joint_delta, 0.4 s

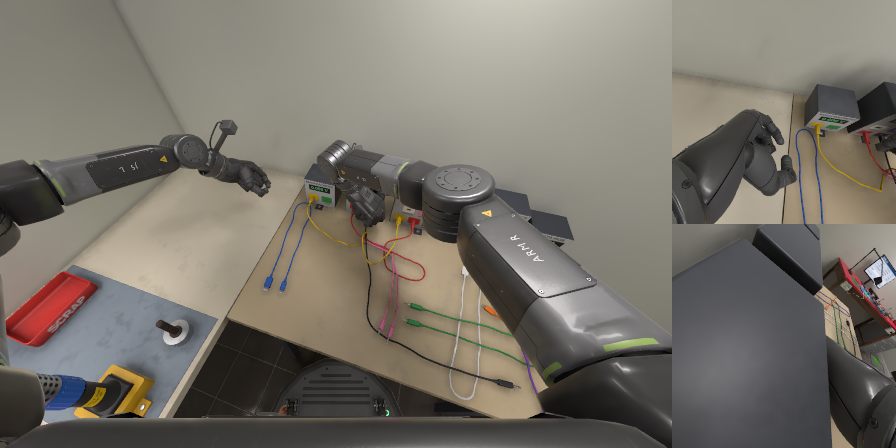R joints 81 -3 -103 39 -99 107 -20, 528 -92 825, 0 2 -100, -46 -89 -2, 0, tips 13 39 107, 19 52 109, 6 45 63, -10 43 56, -22 42 51. L joints 91 48 -106 81 -70 39 -135, 565 188 912, -23 -64 -74, -94 -6 34, 9, tips 18 -30 107, 18 -64 108, 7 -44 75, -10 -40 66, -21 -39 59. Torso joints 299. Base. Head 0 50. Camera 84 3 1383, 61 0 -79, 0 -100 0

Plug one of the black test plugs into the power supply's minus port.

R503492488475482484480500t506515490i503485488m500500500r500500500l501500501 L499497501496502501498501t500500500i500500501m500500500r500500500l501499499 B500500500
